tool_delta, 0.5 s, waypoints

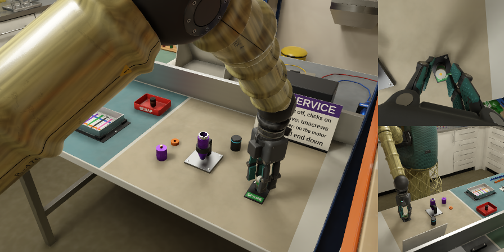R 197 589 618, -1 100 0, 40 0 -92, 40. Base. Camera 632, 0 56 83, 100 -1 0

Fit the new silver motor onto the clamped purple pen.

R500500500499499501475 B500500500
